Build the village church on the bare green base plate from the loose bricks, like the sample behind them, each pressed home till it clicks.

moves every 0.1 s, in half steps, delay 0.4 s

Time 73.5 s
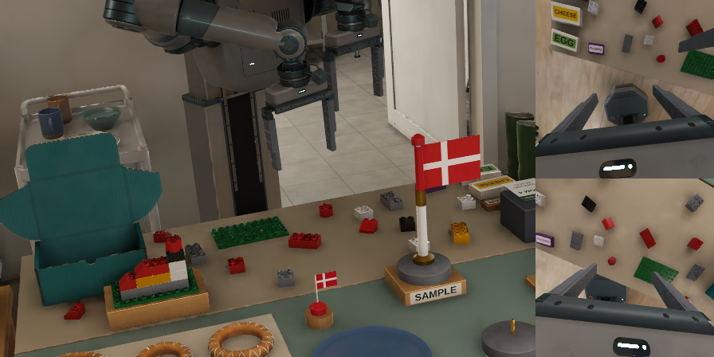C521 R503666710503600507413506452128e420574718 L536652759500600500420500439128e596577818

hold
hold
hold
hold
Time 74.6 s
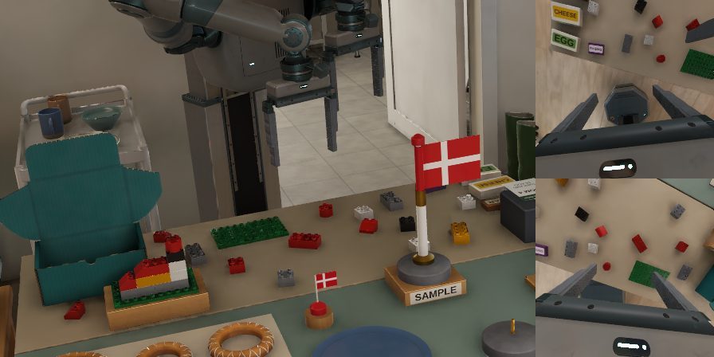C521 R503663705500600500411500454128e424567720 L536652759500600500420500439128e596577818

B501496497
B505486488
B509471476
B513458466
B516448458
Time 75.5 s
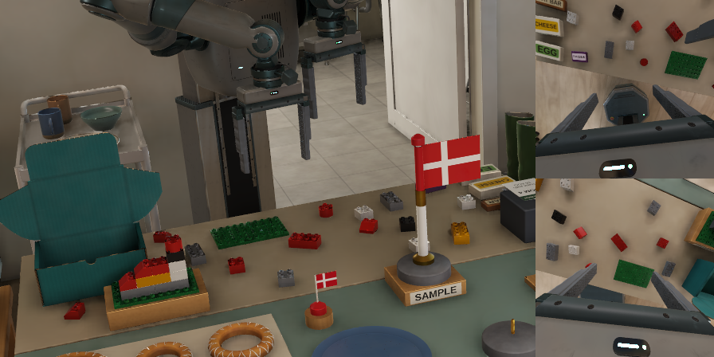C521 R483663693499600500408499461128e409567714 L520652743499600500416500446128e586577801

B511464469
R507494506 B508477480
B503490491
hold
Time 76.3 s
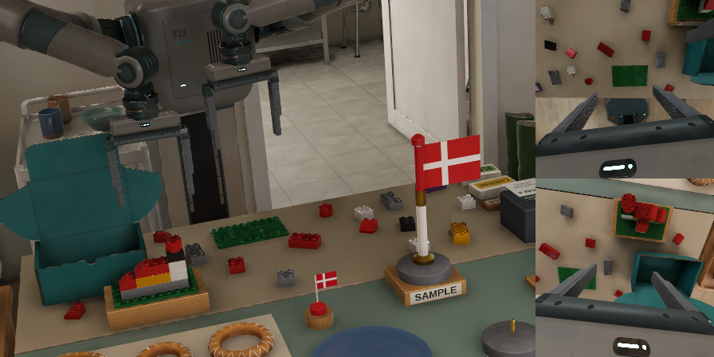C521 R428663666500600500402501479128e356567701 L473652708500600501408501462128e548577751

hold
hold
hold
hold
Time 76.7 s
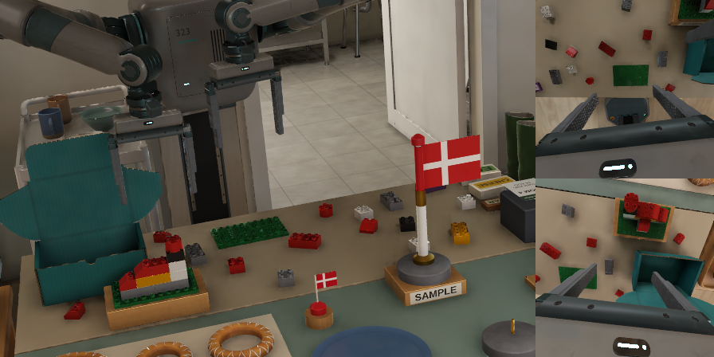C521 R429663666500600500402500479128e356567701 L474652709500600500408500462128e548577751

hold
hold
R507510510500500500488e506518490 L513504505500500500495
R515524522500498500460e503538483 L529510510500500500482
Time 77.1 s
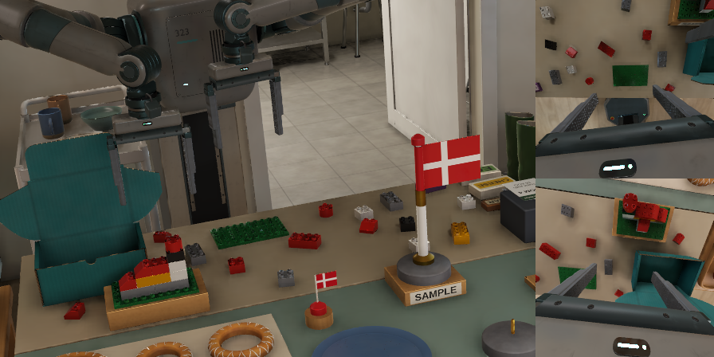C521 R429663666500600500402500479128e356567701 L474652709500600500408500462128e547577751

R530552541500494500460e507566472 L560522520500502500500
R542576555500492500460e520570468 L588534527500502500485
R550602567500490500464 L612542531500504500500
R553614570500488500500 L627548535500504500484
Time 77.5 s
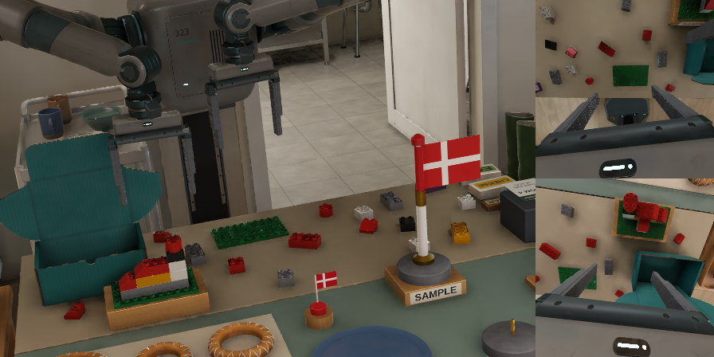C521 R429664666500600500402500479110e356568701 L475652709500600500408500462111e548577751

R544618561500488500500 L633552537500506500500
R533614546499488498500 L633552539500506500485e599542579
R518592529 L632554539500508500500e592540582
R510568515499494498500 L632554539500506500486
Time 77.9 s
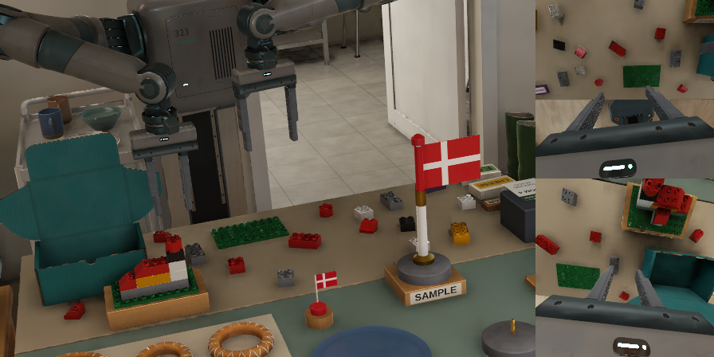C521 R435676674500600500403500475050e358577697 L488657712500600500407500463082e558581756

R503538507 L633552539499506498500
L633552539499506498500
L633554539499506498500
L631558538500506500500e559540587
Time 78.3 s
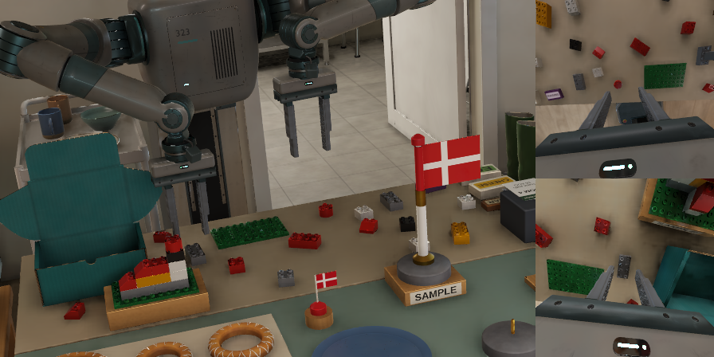C521 R440693681500600500405500469050e365586692 L509666718499600500406500467051e574587768

L623570535500506500500
L612580531499506498500
L589590524499506498500
L565592520
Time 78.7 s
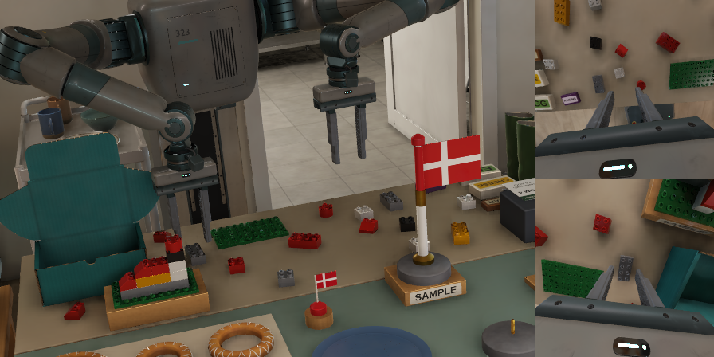C521 R440697682500600500405500468050e366589691 L530674723500600500405499470050e587594783

L537578513
L520558508
L506532504
L501514502
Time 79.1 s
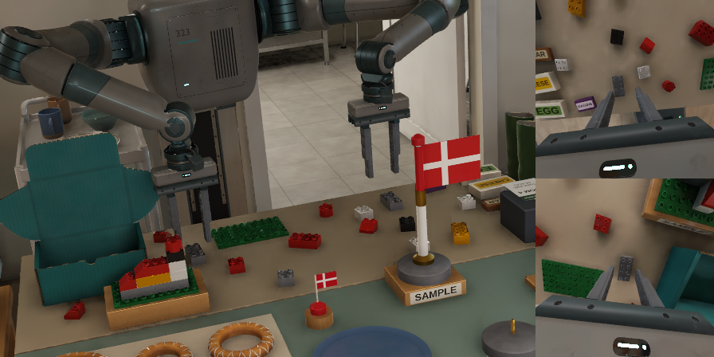C521 R441697682500600500405500468050e366589691 L547687727499600500404499473050e594601795

hold
hold
hold
hold
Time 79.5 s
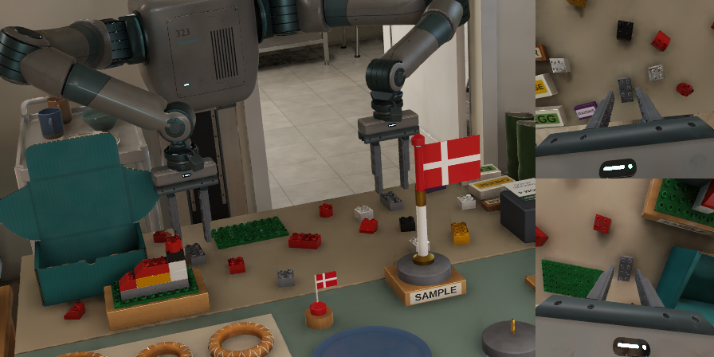C521 R441697681500600500405500468050e366589691 L551697729500600500404500473050e596607798

hold
R498498501
R497498499 L496496502
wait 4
R499514503
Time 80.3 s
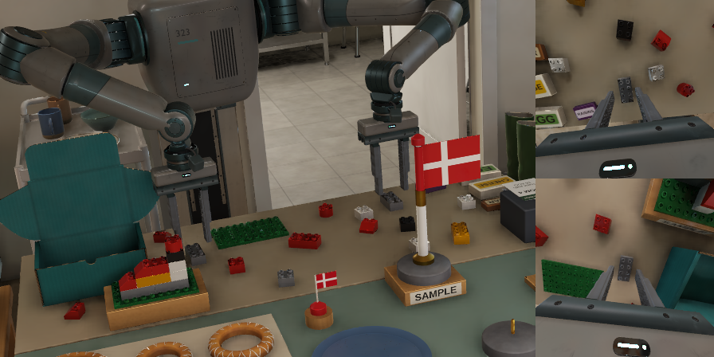C521 R440697681500600500405500468050e366589691 L550697729500600500404500473050e596607797

R499530503e501540493
R499540503500502500500e498548492
R498540501
R498528501
R499516503500500500460
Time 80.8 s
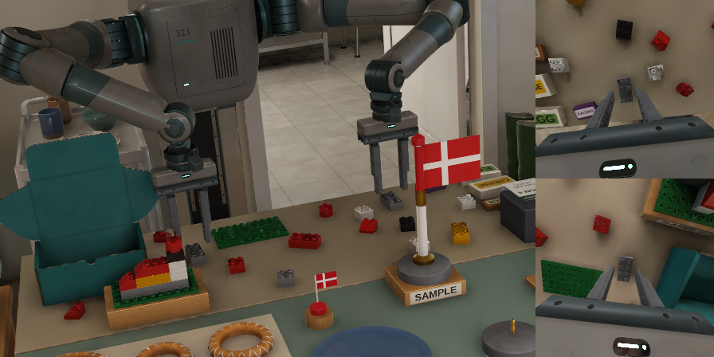C521 R440698681500600500405500468050e366589691 L550697729500600500404500473050e596607797

R499506503500500500460
R497502504500500500460
R497500504500500500490
R497498504500500500490
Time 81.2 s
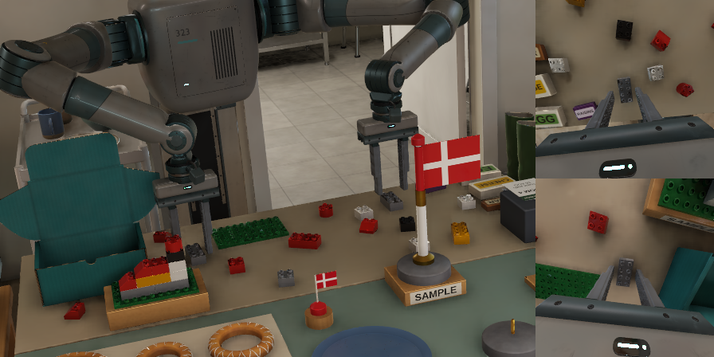C521 R440704681500600500405500469050e366596690 L550697729500600500404500473050e596607797

R499486503500500500490
R501470502500502500500
R513450509500518500500
R524440517500538500500
R538446529500556500500e533466500
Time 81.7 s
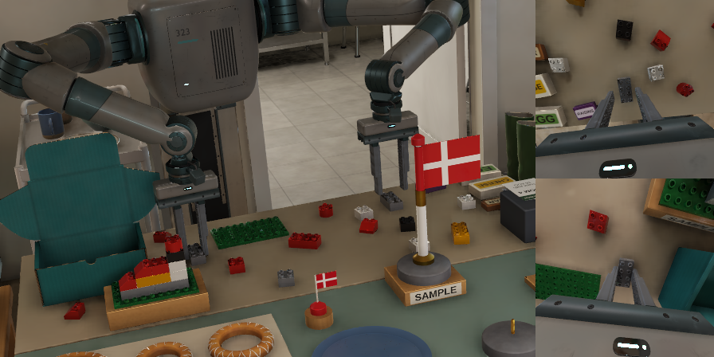C521 R440704681500600500405500469031e366596690 L550697729500600500404500473050e596607797

R548460535500568500500
R555474536500572500500
R556486540499574498500
R559492541499574498500
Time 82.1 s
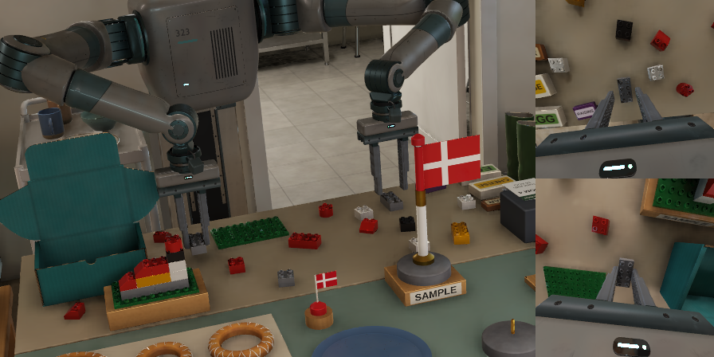C521 R442697683500600500402500480031e366593691 L550697729500600500404500473050e596607797

R557496541499574498500e564492496
R560498542499574498500
R559500541499576498500
R559500541499576498500
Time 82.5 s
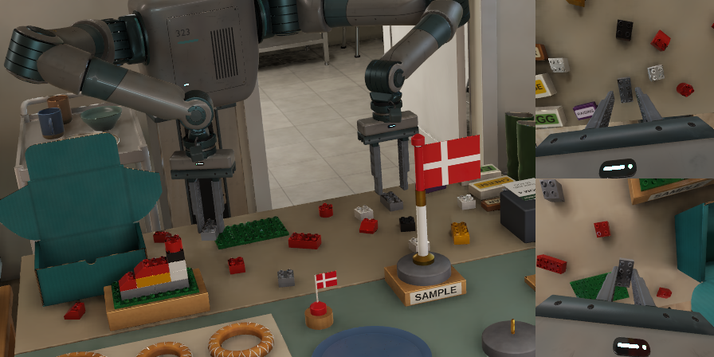C521 R451693688500600500402500519031e373589690 L550697729500600500404500473050e596607797

R557502541499576498500
R557504541499576498500e572500503
R557508541499574498500e573500505
R556516540500574500500
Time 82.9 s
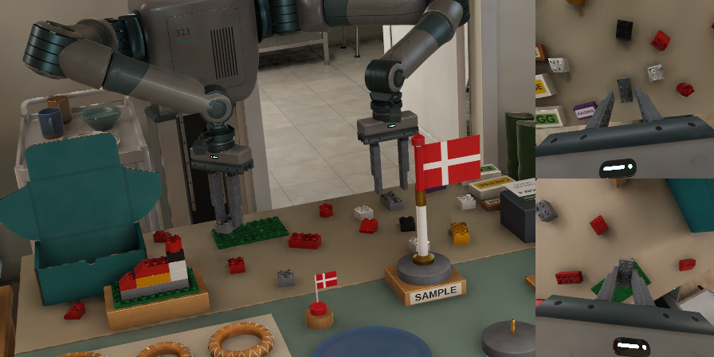C521 R461693694500600500417500556031e383588690 L550697729500600500404500473050e596607797

R553524537500570500500
R541530529501554497500
R527532520501534497500
R512524512
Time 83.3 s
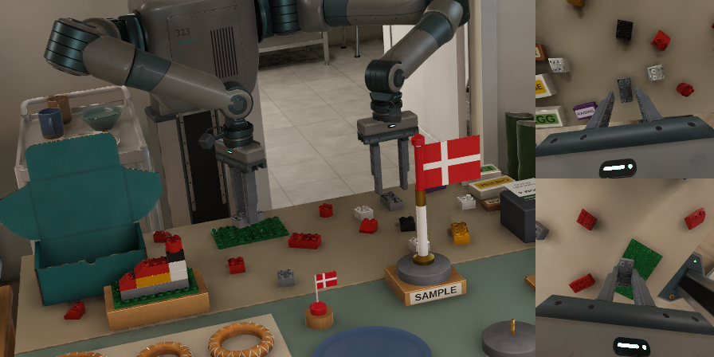C521 R470694701500600500446500584031e394587690 L550697729500600500404500473050e596607797

R504516505499508498500
hold
hold
hold
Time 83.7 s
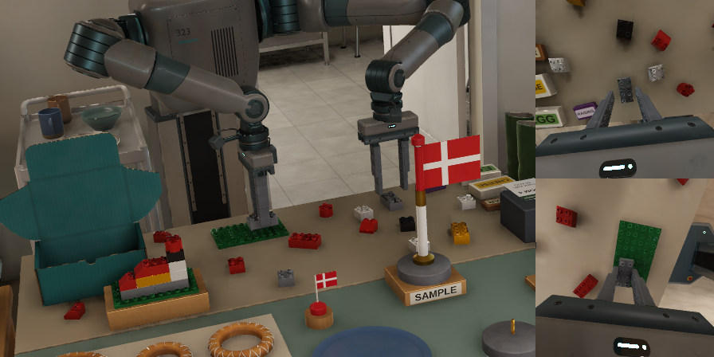C521 R477699705500600500472500596031e403590690 L550697729500600500404500473050e596607797

hold
R496498502
R496500502
R496502502
R496504500
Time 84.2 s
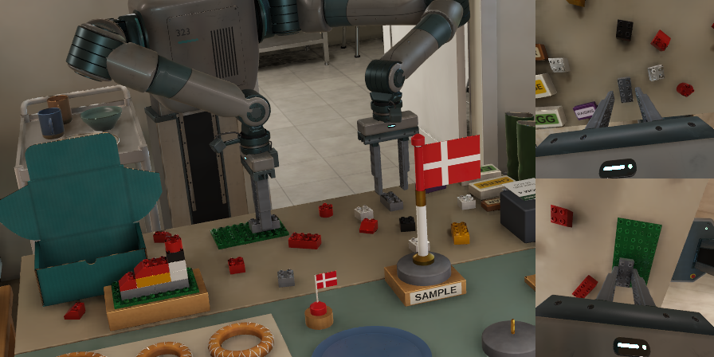C521 R477701705501600500474500597031e404591690 L550697729500600500404500473050e596607797

R496506500
R496508502
R498514501
R498518501
R498524501501500502500
R498530501
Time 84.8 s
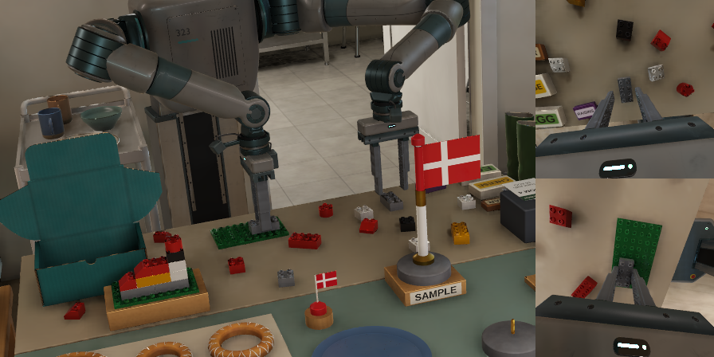C521 R477701705500600500474500597031e404592690 L550697729500600500404500473050e596607797

R498532501
R498524501
R498516501
R498506501
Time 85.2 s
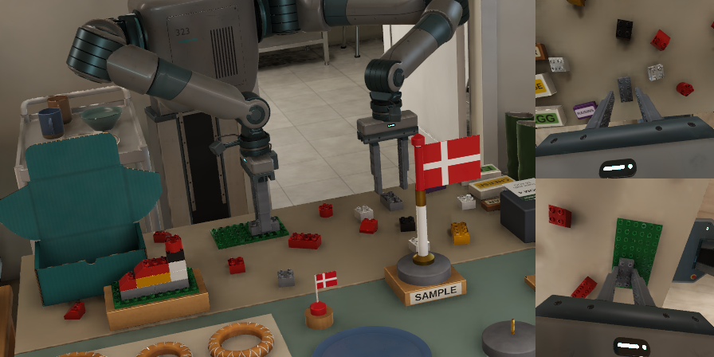C521 R477702705500600500474500597031e404592690 L550697729500600499404500473050e596607797

R498504501
hold
hold
R497504504
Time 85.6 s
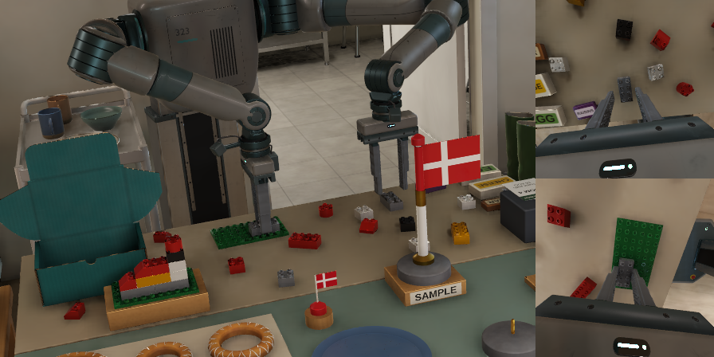C521 R477703705500600500474500597031e405593690 L550697729500600499404500473050e596607797

hold
hold
R497502504500500500520 L497514499
Re503498501 L495528498
R496498502 L495540498
